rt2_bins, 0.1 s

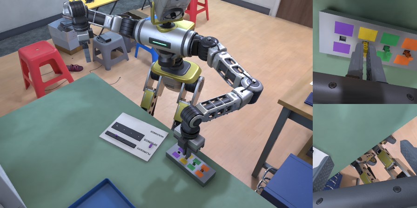R 326 -271 257, 0 0 -100, -68 -74 0, 110. L 484 328 63, 0 0 -100, 29 96 0, 7. Base. Camera 1056 518 879, -64 -36 -68, -49 87 -1

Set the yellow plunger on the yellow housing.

0 128 128 128 128 128 128 0 128 128 126 128 128 128 203 128 128 128
